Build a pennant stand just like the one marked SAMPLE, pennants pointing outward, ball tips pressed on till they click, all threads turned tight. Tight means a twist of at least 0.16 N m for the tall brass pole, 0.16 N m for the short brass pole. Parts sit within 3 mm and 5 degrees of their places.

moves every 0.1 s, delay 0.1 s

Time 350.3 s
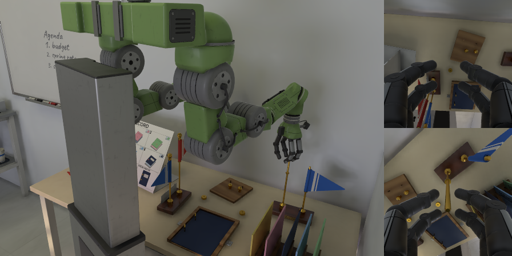C521 R595635527500600500543500410025t518479646i518519647m482520646r482480646e541576471 L531619586500600500588500453034t518525647i518475646m482475646r482525646e474577538

Rt500501500i500501500
Rm500499500r500501500
Rt500501500
Ri500499500
Rt500501500m500499500r500501500
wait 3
Rt500503500i500496500m500497500r500504500
R499499499500498500500t500501500i500496499m500497499r500503499
R500499498500490500500t500505498i500491497m500492497r500509497
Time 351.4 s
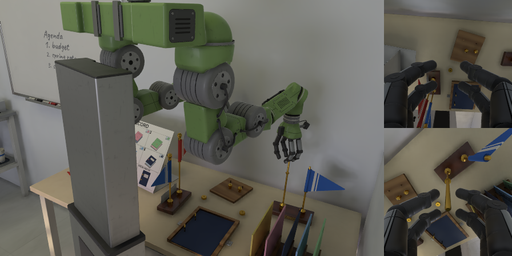C521 R595635527500600500543500410021t518481646i518518647m482519646r482482647e541576471 L531619586500600500588500453034t518525647i518475646m482475646r482525646e474577538

R501499497500479500500t500502500i500498500m500498500r500502500
R502500495500465500500t500502500i500497500m500498500r500503500
R504500493500454500500t500498502i500503502m500502502r500498502
R506500493500447500500t500500501i500499500m500499500r500501500
R507499495500444500500t500504499i500494498m500494498r500506498
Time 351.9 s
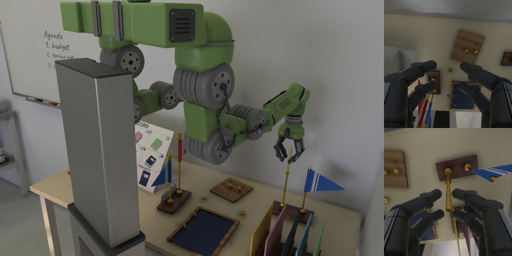C521 R597635525500600500584500446016t518483646i518515646m482516646r482485646e542578471 L531619586500600500588500453034t518525647i518475646m482475646r482525646e474577538

R508499497499443500500t500501500i500501500m500500501r500499500
R508499499499442500500m500502501
R508499501500442500500
R507499503500443500500
R506499504500443500500
